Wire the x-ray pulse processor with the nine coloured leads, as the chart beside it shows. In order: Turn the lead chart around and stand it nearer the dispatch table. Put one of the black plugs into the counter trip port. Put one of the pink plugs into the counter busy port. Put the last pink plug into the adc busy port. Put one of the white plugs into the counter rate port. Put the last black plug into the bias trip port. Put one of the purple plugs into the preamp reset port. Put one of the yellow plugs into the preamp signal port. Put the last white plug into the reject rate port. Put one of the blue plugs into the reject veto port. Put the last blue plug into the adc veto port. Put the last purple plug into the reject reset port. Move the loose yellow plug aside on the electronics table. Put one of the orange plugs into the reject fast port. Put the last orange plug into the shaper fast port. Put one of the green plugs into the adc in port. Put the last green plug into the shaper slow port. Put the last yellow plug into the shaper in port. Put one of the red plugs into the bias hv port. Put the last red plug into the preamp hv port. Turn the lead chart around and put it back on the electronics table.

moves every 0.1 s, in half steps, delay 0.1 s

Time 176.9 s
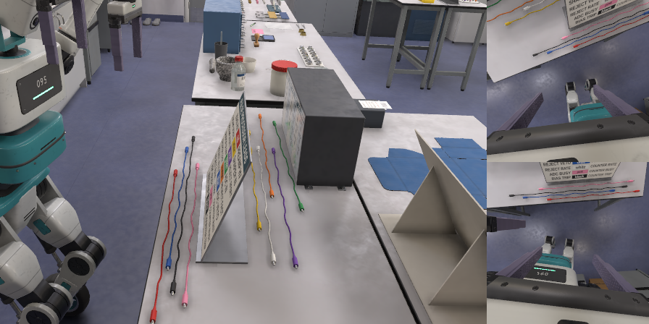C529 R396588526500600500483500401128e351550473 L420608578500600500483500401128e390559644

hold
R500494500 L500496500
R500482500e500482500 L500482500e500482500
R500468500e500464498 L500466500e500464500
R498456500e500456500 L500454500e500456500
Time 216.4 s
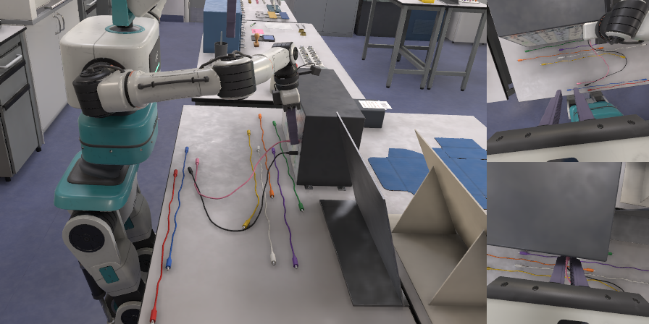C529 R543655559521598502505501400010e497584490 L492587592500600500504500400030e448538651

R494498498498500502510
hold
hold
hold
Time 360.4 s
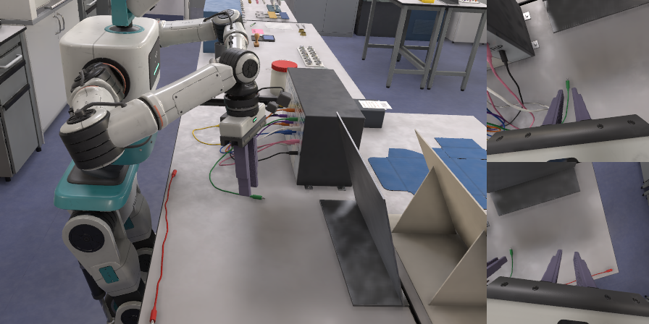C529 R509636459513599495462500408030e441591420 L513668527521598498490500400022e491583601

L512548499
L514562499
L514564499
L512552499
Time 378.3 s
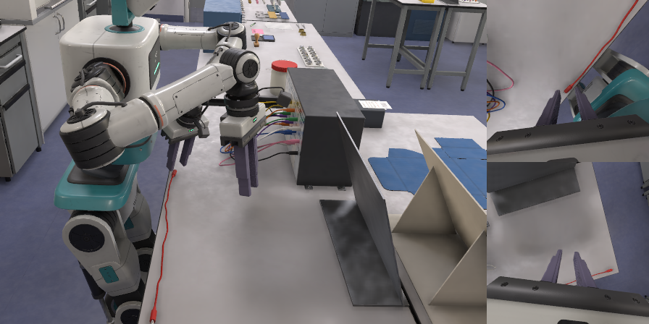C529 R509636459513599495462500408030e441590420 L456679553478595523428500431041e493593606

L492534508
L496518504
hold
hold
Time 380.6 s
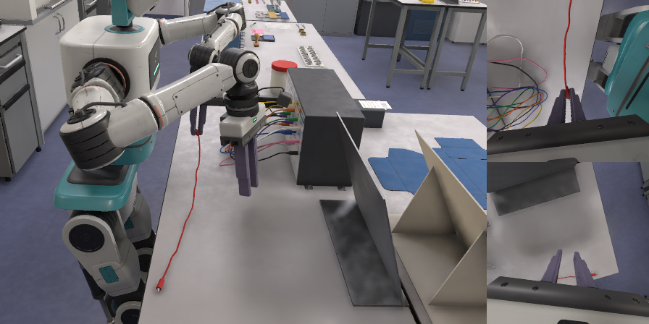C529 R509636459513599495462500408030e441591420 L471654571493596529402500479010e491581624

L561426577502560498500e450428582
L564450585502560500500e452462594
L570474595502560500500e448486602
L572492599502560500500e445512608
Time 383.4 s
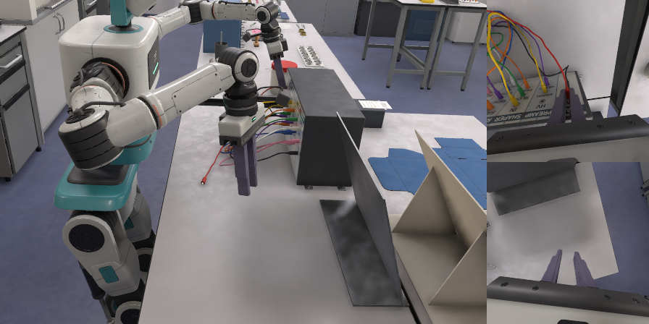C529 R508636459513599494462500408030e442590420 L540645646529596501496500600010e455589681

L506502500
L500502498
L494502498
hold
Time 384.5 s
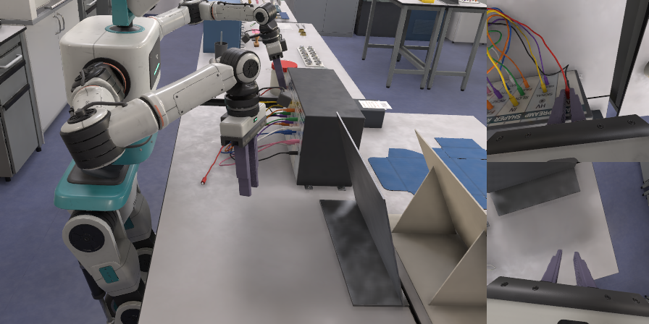C529 R509636459513599494462500408030e441590420 L540645646531595502495500600010e454589682

hold
hold
L500502500
hold
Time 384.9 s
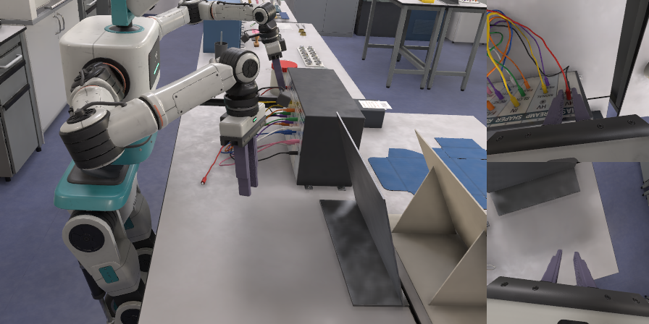C529 R509636459513599494462500408030e441590420 L539645646531595502495500600020e454589682

hold
L484476499500498500500
L466452495500492502500e488482503
L445458466500478508500e498472496
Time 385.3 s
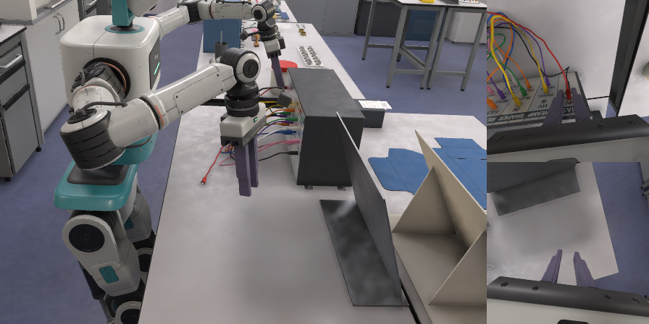C529 R509636459513599494462500408030e441590420 L537641646531595502494500600020e453589683

L431480433497466514500
L434492411497460516500
L440498397495458516500
L443500391493458514500
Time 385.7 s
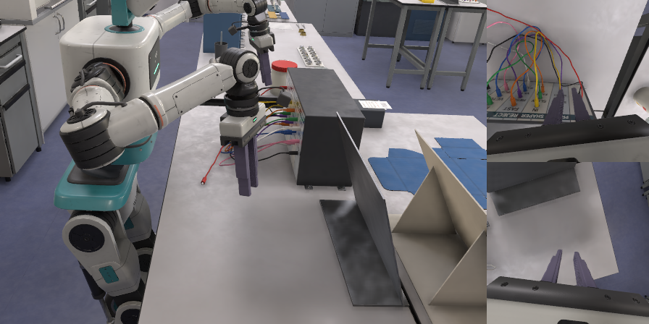C529 R509636459513599494462500408030e442590420 L523637630521598507469500595020e456583680

L441502389493460514500e552470450
L441500389491460514500e550470446
L443500389491458514500e548476444
L443500389489458514500e547482442
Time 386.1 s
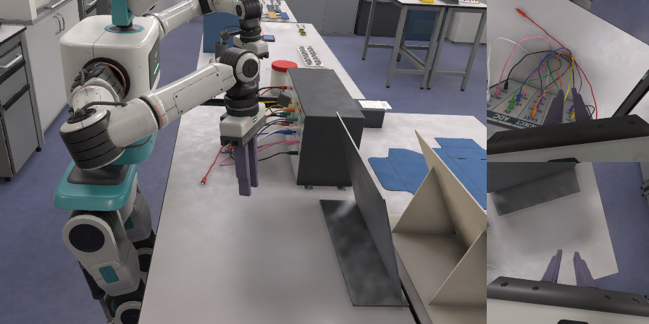C529 R509636459513599494462500408030e442590420 L510637606509599507441500580020e467577669

L443500389487458511500e538480444
L441506389486458509500e534484445
L441514391486458509500e532488445
L444532398486456509500e530498449
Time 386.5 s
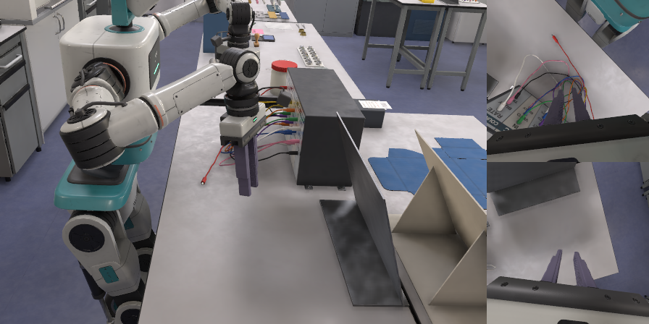C529 R509636459513599494462500408030e442590420 L497638582500600500418500557020e477573656

L448554406484456509500e528512455
L452572414484458507500
L453582422484458505500
L457582428484460503500
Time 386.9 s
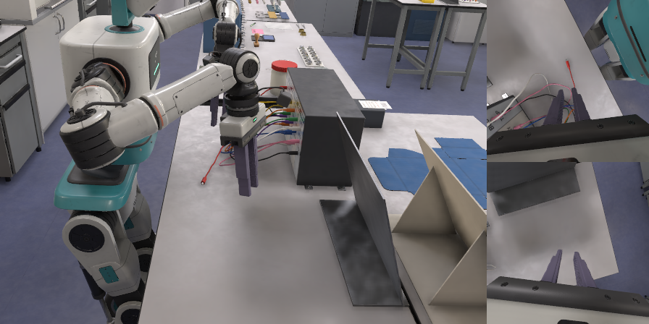C529 R509636459513599494462500408030e442590420 L485650562496599489404500528020e483574645

L463576434484466501500
L474564453488476499500
L487550471492488500500e511518476
L497528488496496500500e506512492
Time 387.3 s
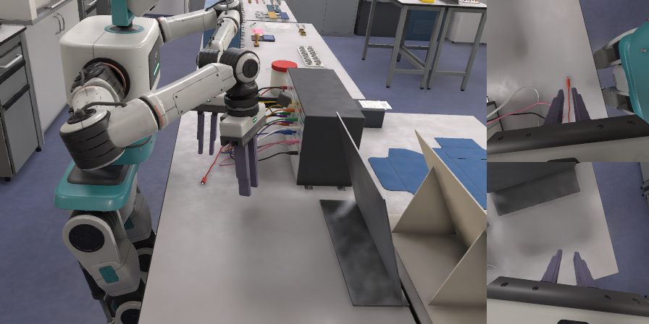C529 R509636459513599494462500408030e442590420 L478666550499598480400500506020e489581636

L500510496e502506498
hold
hold
L500524496
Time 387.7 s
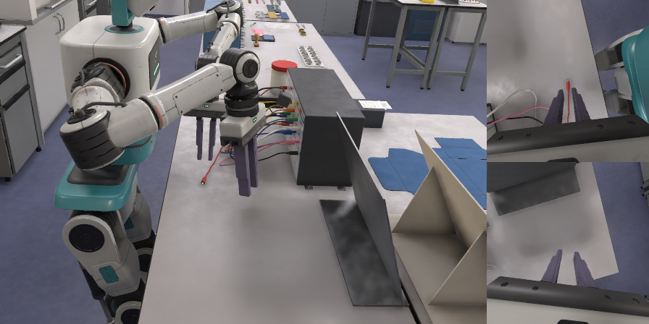C529 R509636459513599494462500408030e441591420 L478668549499598479400500505020e489582635

L498550492
L498562490500502500500
L499562488
L500552490
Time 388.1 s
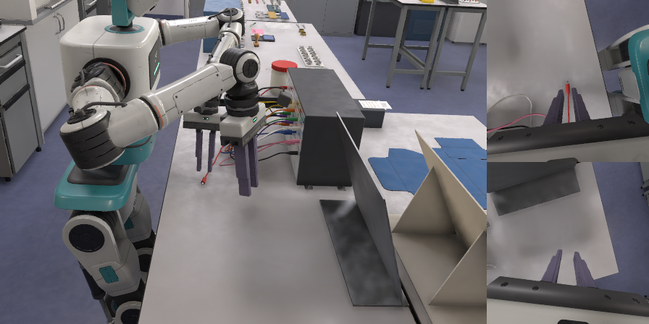C529 R509636459513599494462500408030e442590420 L478679547499598479400500506020e491587632

L500536494
L500518498
hold
hold
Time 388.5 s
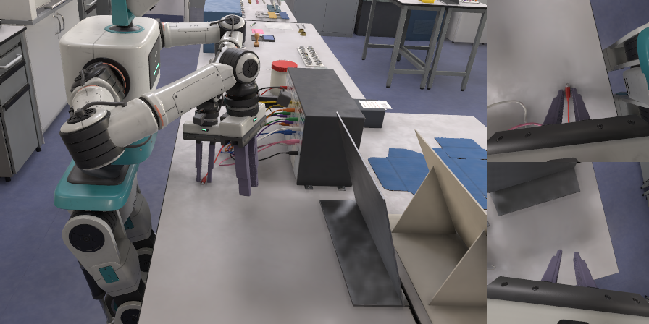C529 R509636459513599494462500408030e442590420 L478685546499598479400500506020e492593629

L498502498500500500480
hold
hold
hold
hold
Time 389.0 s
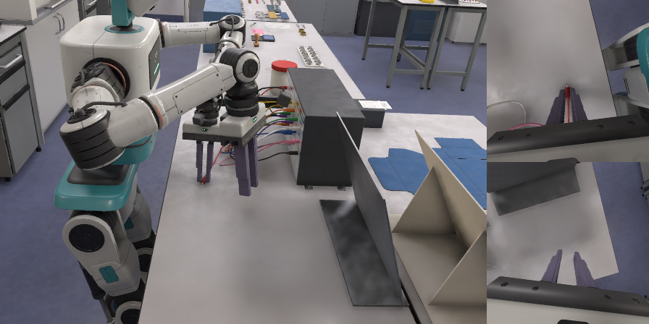C529 R509636459513599494462500408030e442590420 L477685546499598480400500506011e492593629

hold
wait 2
L502472506
L505440516500496500500e491458530
L519418533500480500500e480440543
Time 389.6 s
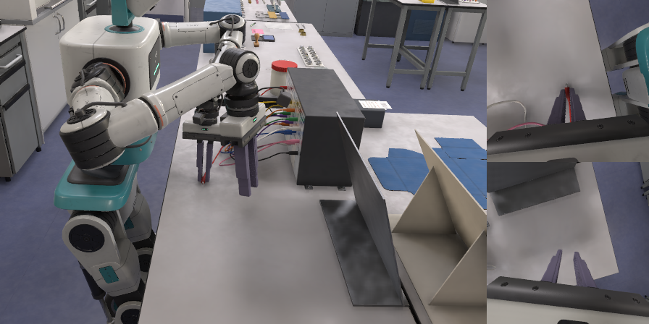C529 R509636459513599495462500408030e441591420 L478683546499598479400500506011e492592630

L528406545500464502500
L534400551500456502500
L538400554500454500500
L538400554502452500500
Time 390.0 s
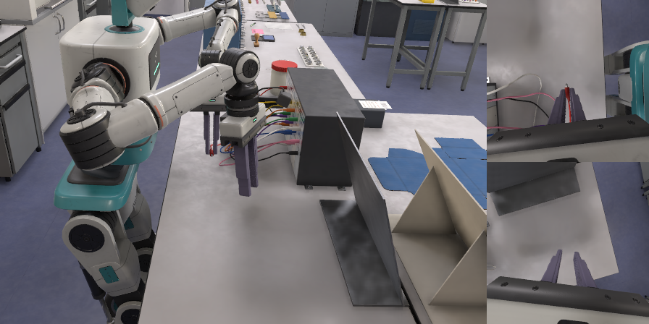C529 R509636459513599495462500408030e441591420 L483663555504598479402500482011e486579642

L538402558502452502500e452448550
L545414568502450502500
L551432582502448500500
L556460594500450500500
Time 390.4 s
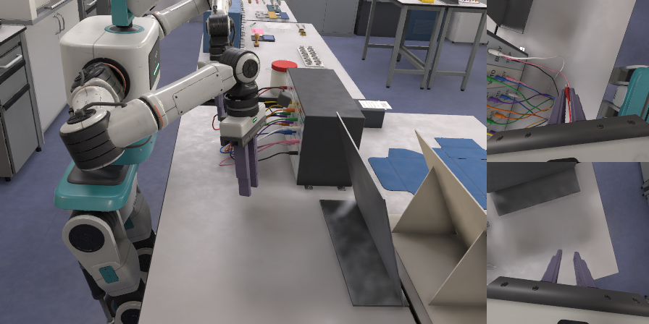C529 R509636459513599495462500408030e441591420 L492642569511598482415500448011e475569655

L562486601500452500500
L564498605502452500500e458514552
L562500607502452500500e458512544
L562500607502452498500e462514538
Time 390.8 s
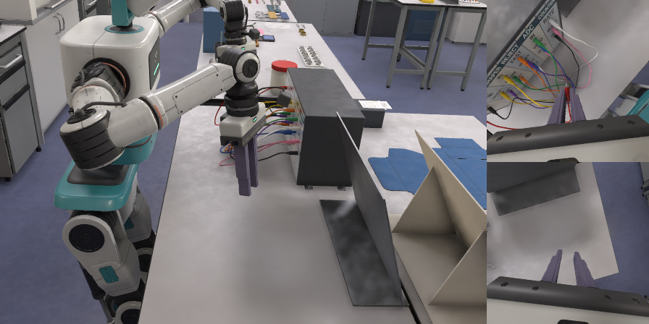C529 R509636459513599495462500408030e441590420 L505637591516598487440499420011e465571669

L561502607502452500500e469514531
L564502607502452500500
L564504603502454500500
L568514585502454498500
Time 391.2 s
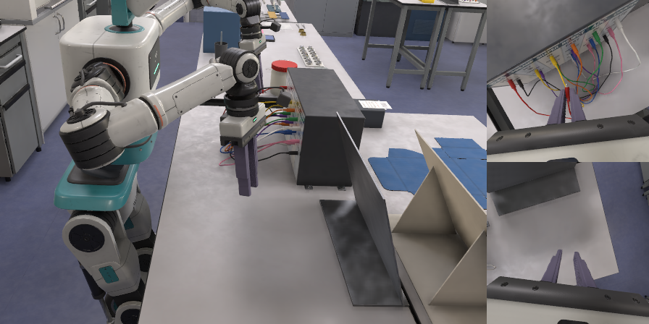C529 R509636459513599495462500408030e441590420 L519637614519598494473499404011e457574676

L571528561502456498500
L559536531502472498500
L540536510502488498500
L520524499e512500491
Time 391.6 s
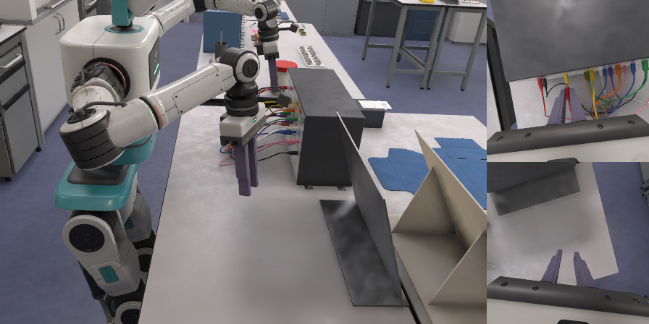C529 R509636459513599494462500408030e441590420 L533642629520598500503500400011e460577675

hold
hold
hold
hold
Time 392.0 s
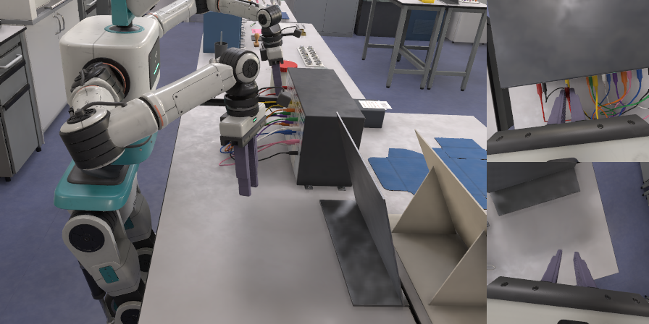C529 R509636459513599494462500408030e442590420 L535645628521598501505500400011e462577674

L506500500
L512498499
L518500499
L520500501
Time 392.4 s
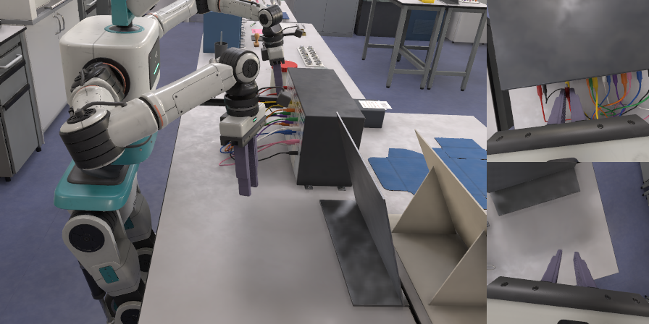C529 R509636459513599494462500408030e442590420 L537645628521598501504500400011e463577673

L522500501
L526500501
L526500501
L526500501
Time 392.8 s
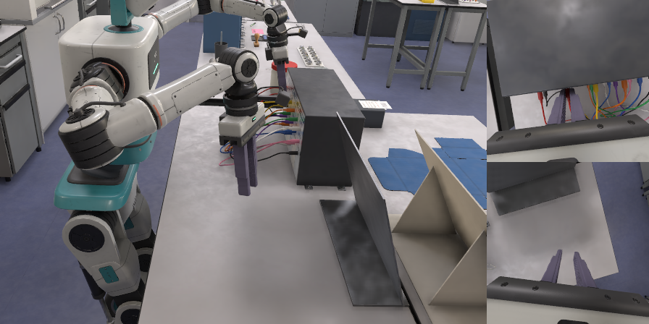C529 R508636459513599494462500408030e442590420 L539645629519598501504500400011e465577671

L514500501
L508500500
L500500500
L496500500
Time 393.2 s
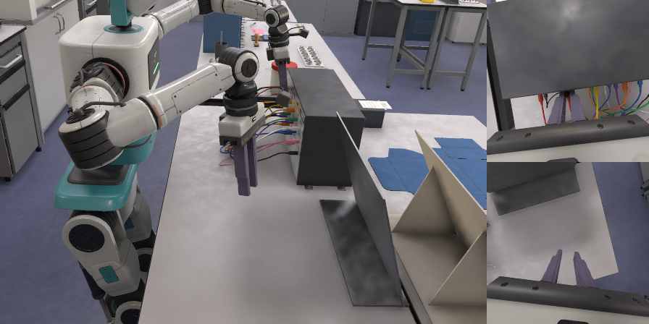C529 R508636459513599494462500408030e441590420 L540645629520598501504500400011e466577671

L494500500
hold
hold
L494500498500500502510
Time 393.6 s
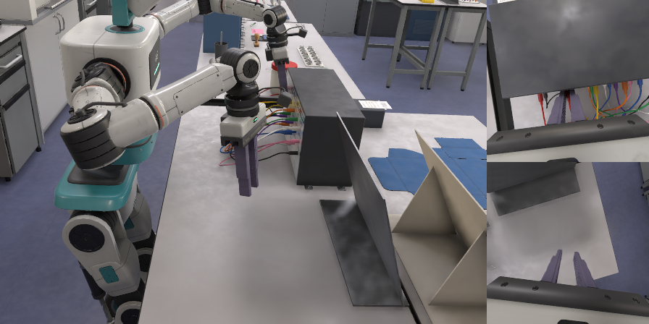C529 R509636459513599494462500408030e442590420 L540645629522598501504500400011e465578672

hold
hold
hold
hold
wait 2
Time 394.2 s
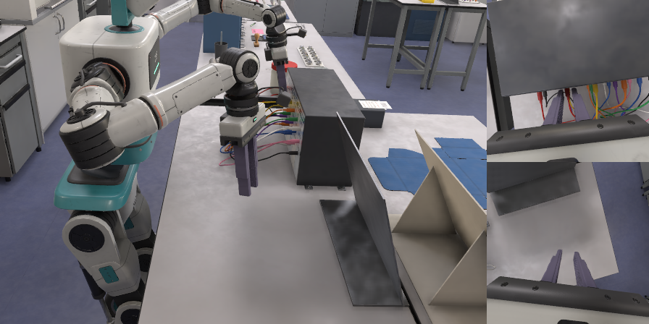C529 R509636459513599495462500408030e441590420 L539645628521598501504500400021e464578672

hold
R520488507504512500520 L486474499500496500500
R543476514508526498500 L468446501500492502500
R563466523512538499500 L440432501500480504500e467468513
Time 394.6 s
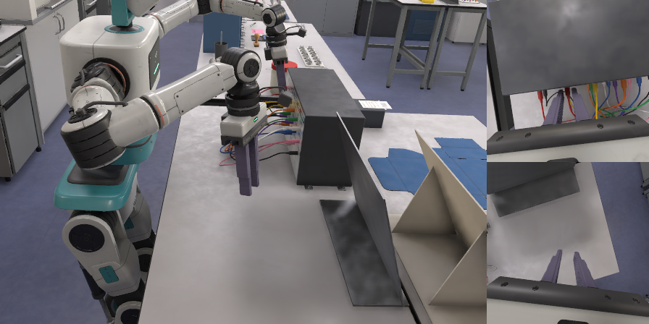C529 R510635459513599495458501409030e443590421 L538643628521598501506500400021e464577672

R575458527514546497500 L416430500498466506500e457464516
R581454529516548495500 L412424504498460508500
R583454530516550493500 L426426505498460508509
R585454530514552489500 L464444502498466508500
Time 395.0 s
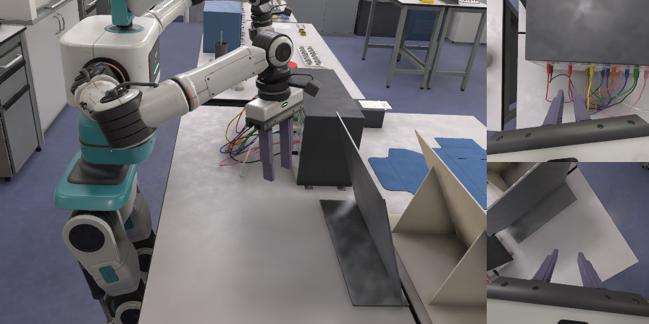C529 R526626465514599502432511428050e455582427 L522627629517598504527499404021e455570676

R587452530513550489500 L500468504500472506500
R587452530513550487500e546466544 L512488503500484504500
R587454532511550484500e540466546
R579456529509548484500e538470546 L500500500
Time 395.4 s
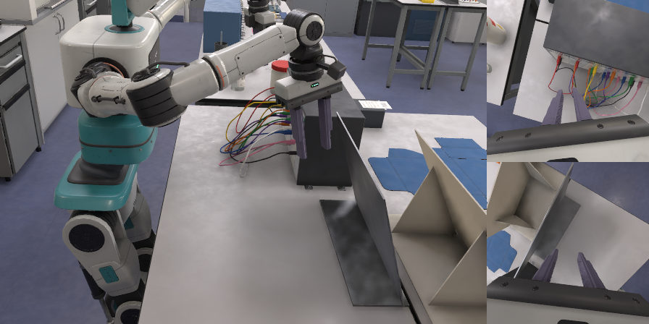C529 R545616472522597505411522461050e467576436 L519618629513599507546500411030e455566674

R573462525507542486500
R559484517505530488500
R544504512502520492500
R524506505502510494500
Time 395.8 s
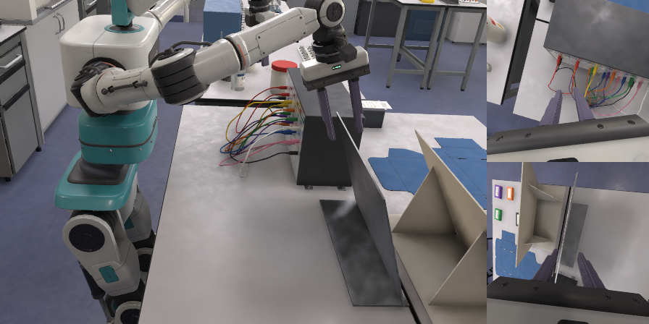C529 R561609478532595502406532492050e475571446 L519618629512599506546500411030e455566674

hold
hold
hold
R508526500
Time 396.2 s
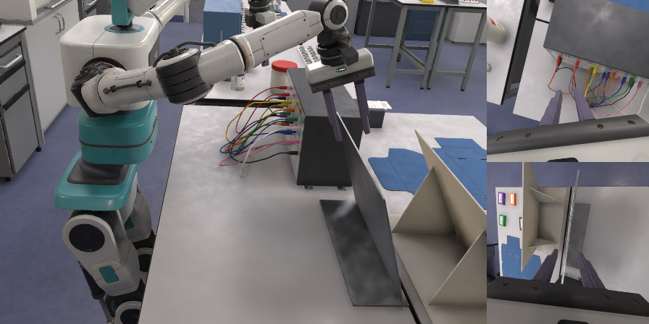C529 R564609478534594502406534497050e476571448 L519618629512599506546500411030e455566674

R518554501
R524570501
R524570501
R520562501
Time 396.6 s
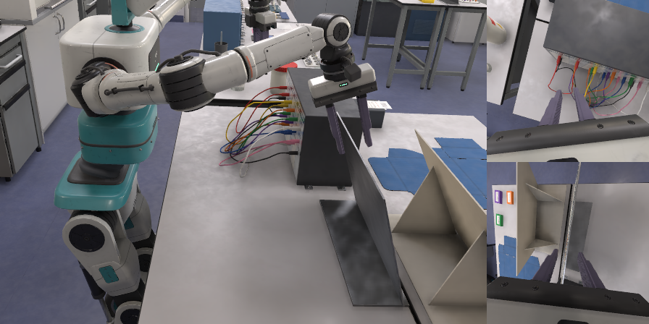C529 R567619478534594502406534496050e478575447 L519618629512599506546500411030e455566674

R516548501
R510526500
hold
hold
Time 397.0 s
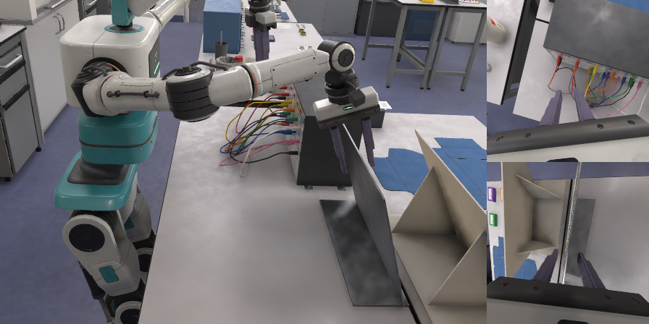C529 R571630479534594501406534496050e480579448 L519618629512599506546500411030e455566674

R500498500500498500460
R500500500500500500460
R500500500500500500460
hold
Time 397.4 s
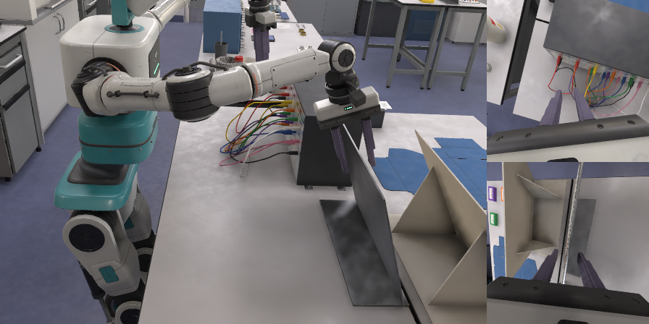C529 R571630479534594502406534496050e480579448 L519618629512599506546500411030e455566674

hold
R500500500500500500469
hold
hold
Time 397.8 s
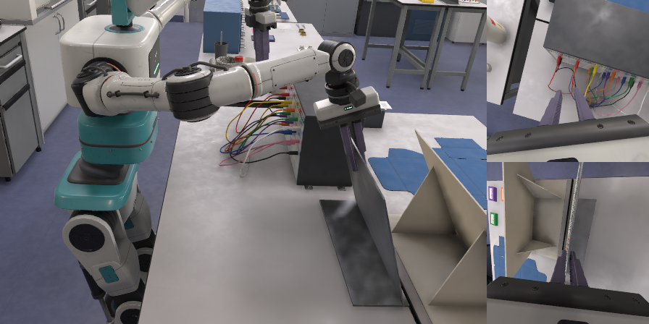C529 R571629479534594502406534496009e480579448 L519618629512599506546500411030e455566674

hold
hold
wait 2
R496480500
R496456500
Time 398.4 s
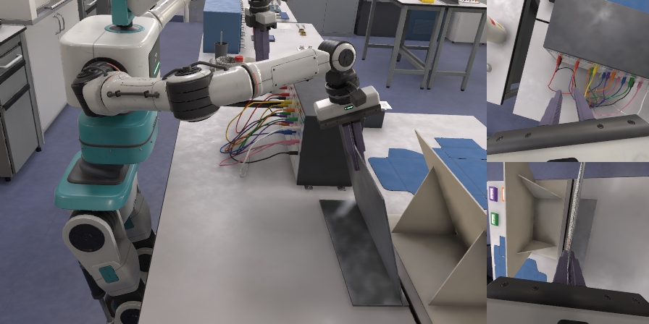C529 R571629479534594502406534496004e480579448 L519619629512599506546500411030e455566674

R500428502
R504412506
R502406504
R500412500
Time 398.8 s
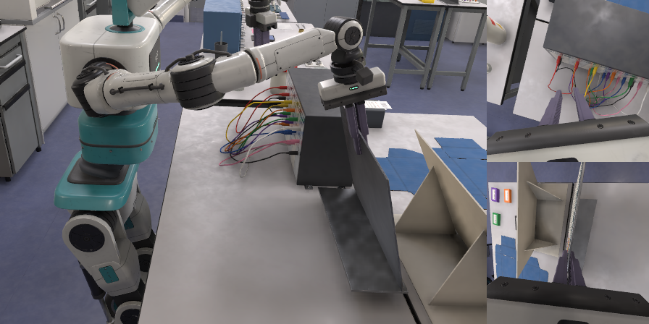C529 R571617479532595501405532496004e481575452 L519619629512599506546500411030e455566674

R498418502500504494500e495462520
R496424504498508494500e491464520
R486442505498518494500e488472507
R474466507500528494500e484484489
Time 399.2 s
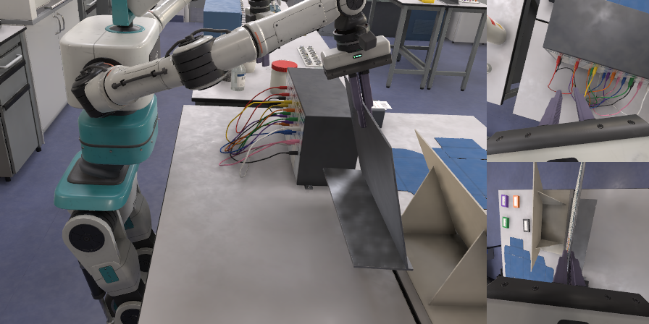C529 R570602479532595500405532500004e482567458 L519619629512599507546500411030e455566674

R470484509500534496500e481488485
R468490511500534498500
R468490511500534498500
R469490513500534496500
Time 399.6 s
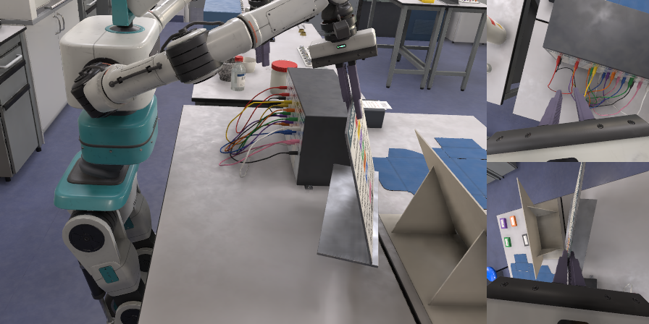C529 R563600481531595490409532526004e479564457 L519618629512599506546500411030e455566674

R468490511500534496500
R468490511498534496500
R468490511498534498500
R468490511498534496500
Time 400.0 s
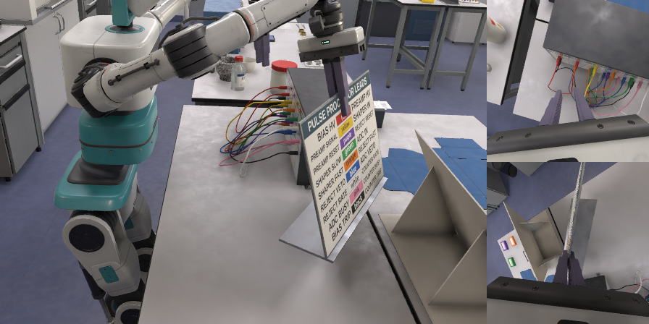C529 R557600483528594482420533550004e478562457 L519618629512599507546500411030e455566674

R468490511498534496500
R468490511498534498500
R468492511498534498500e493482512
R470492511498534498500e487470515 L498500502
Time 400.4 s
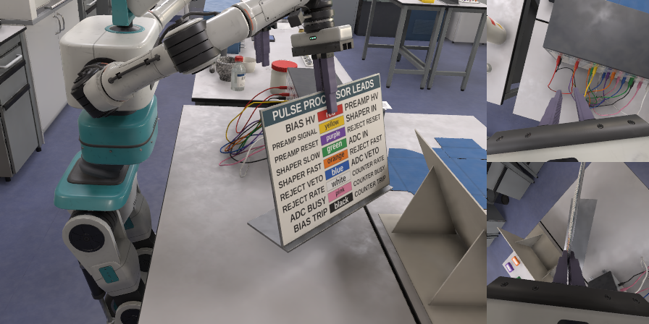C529 R550600485521595476437532571004e478560459 L519619629512599507546500411030e455566674

R468490511496534496500e483462517
R468490511496534498500e485468519
R468490509496534498500e491480516
R468490511496534498500e491480518
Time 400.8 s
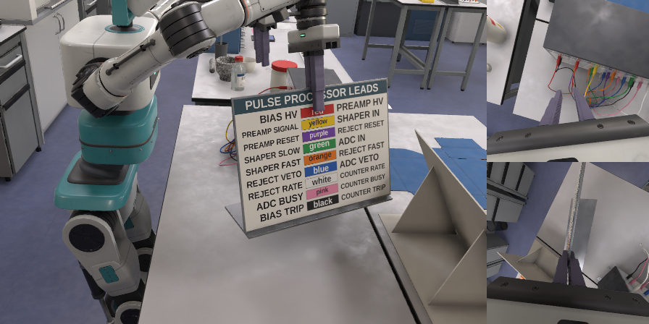C529 R543600487514595471459532586004e476554462 L519619629512599506546500411030e455566674

R470490511496534498500e489474522
R468490511496534498500e491478520
R468490511496534498500e495486516
R468492509496534500500e497490514
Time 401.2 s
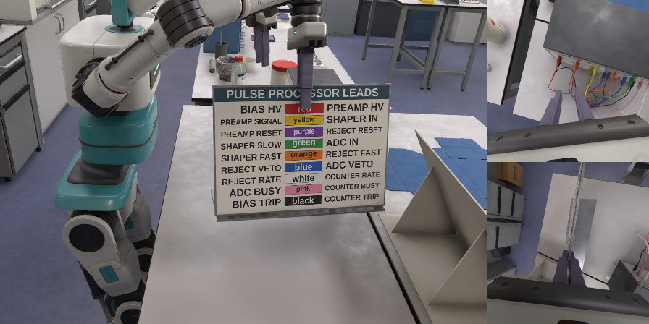C529 R536600489505595468485532593004e474550466 L519619629512599506546500411030e455566674

R470492511496534500500e499490514
R470490511496534500500e497490514
R468490511496534500500e497492512
R468492511496534500500e498494510
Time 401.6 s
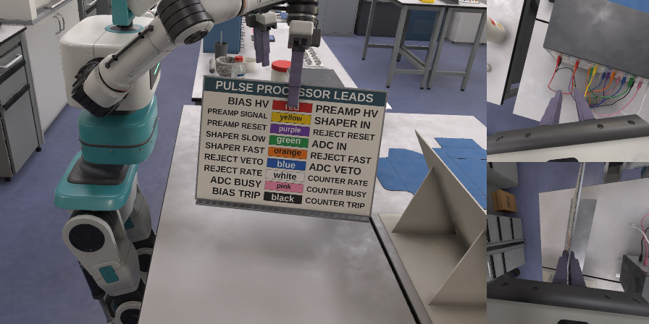C529 R530600491496595468512532594004e474549468 L519619629512599507546500411030e455566674

R468492511496534500500e496492510
R468492511496534502500e496492508
R468490509496534502500e496492508
R468492509496534502500e494492506
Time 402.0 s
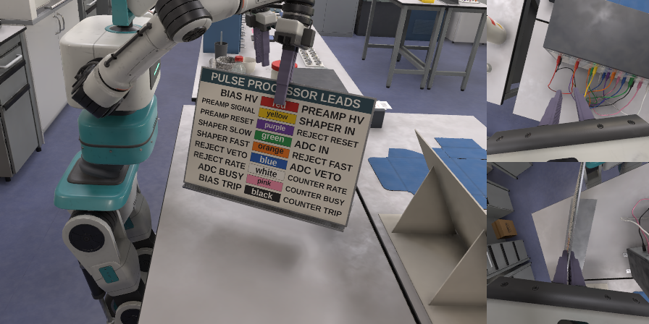C529 R523600494486595470538533587004e473548468 L519618629512599506546500411030e455566674

R470492511496534500500e494492504
R468492511496534502500e494492502
R468492511496534502500e492494500
R468492509496534502500e490494500
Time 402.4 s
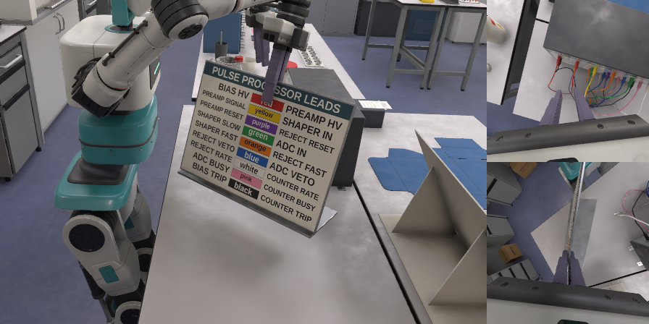C529 R516600496479594475560533573004e471546467 L519618629512599506546500411030e455566674

R470490509498534502500e488492497
R468490511498534502500e488492495
R468492511498534502500e488492495
R468492511498534504500
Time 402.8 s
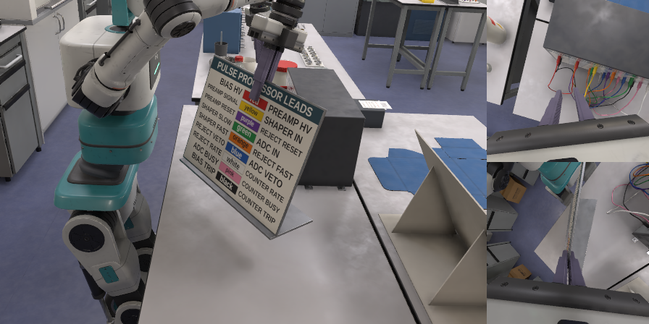C529 R509600498473595482579532553004e468545465 L519619629512599506546500411030e455567674

R470492509498534504500
R470492511498534504500
R470492511498534504500
R468492509498534504500
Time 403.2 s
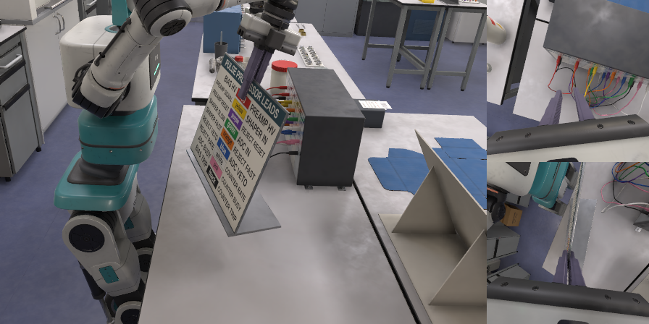C529 R503600500469594490590533529004e464544462 L519619629512599506546500411030e455567674

R472494509498530504500
R476500507500524502500
R484516505500516502500
R490530504500508504500e511520480
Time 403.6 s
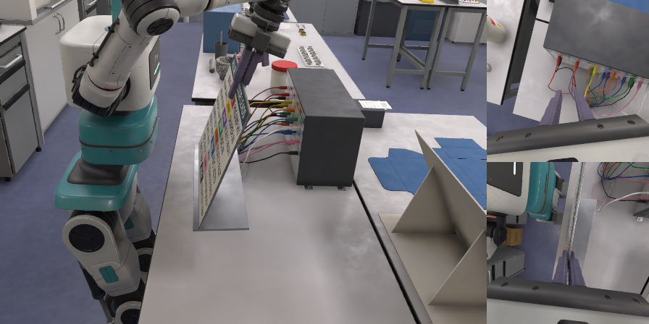C529 R497601501468595498594532508004e460543457 L519619629512599506546500411030e455567674

R496530502e523530481
R498526500500500506500
R498522502
R498522502
